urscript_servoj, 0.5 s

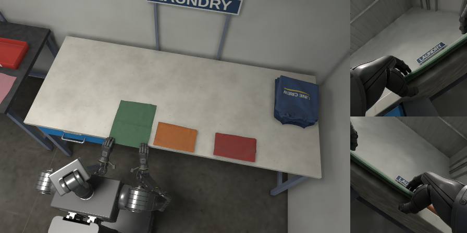R joints 10 21 -63 65 -122 -74 149, 471 -100 792, 97 17 -17, 17 3 99, 41, tips 13 12 105, 18 66 105, 4 67 105, -11 66 102, -23 67 92. L joints 10 21 -63 65 -121 -74 148, 470 98 792, 97 -17 -17, -17 3 -98, 41, tips 13 -13 104, 18 -66 105, 3 -67 105, -11 -66 102, -23 -68 92. Torso joints 754. Base. Camera -109 -393 2467, 45 6 -89, 18 -98 2
servoj([0.1720, 0.3742, -1.0922, 1.1311, -2.1228, -1.2907, 2.6076]) # right
rq_move(124) # right
set_thumb([0.013, 0.012, 0.105]) # right
set_index([0.018, 0.066, 0.105]) # right
set_middle([0.004, 0.067, 0.105]) # right
set_ring([-0.011, 0.066, 0.102]) # right
set_little([-0.023, 0.067, 0.092]) # right
servoj([0.1732, 0.3745, -1.1016, 1.1400, -2.1094, -1.2900, 2.5896]) # left
rq_move(126) # left
set_thumb([0.013, -0.013, 0.104]) # left
set_index([0.018, -0.066, 0.105]) # left
set_middle([0.003, -0.067, 0.105]) # left
set_ring([-0.011, -0.066, 0.102]) # left
set_little([-0.023, -0.068, 0.092]) # left
set_torso([0.754])
set_base([0.000, 0.000, 0.0000])

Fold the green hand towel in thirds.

servoj([0.1528, 0.4095, -1.0843, 1.2176, -2.1119, -1.2666, 2.5653]) # right
rq_move(167) # right
set_thumb([0.013, 0.020, 0.104]) # right
set_index([0.018, 0.059, 0.105]) # right
set_middle([0.004, 0.060, 0.105]) # right
set_ring([-0.011, 0.059, 0.102]) # right
set_little([-0.023, 0.062, 0.092]) # right
servoj([0.1503, 0.4066, -1.0871, 1.2257, -2.1048, -1.2638, 2.5495]) # left
rq_move(162) # left
set_thumb([0.013, -0.019, 0.104]) # left
set_index([0.018, -0.058, 0.105]) # left
set_middle([0.003, -0.060, 0.105]) # left
set_ring([-0.011, -0.059, 0.102]) # left
set_little([-0.023, -0.062, 0.092]) # left
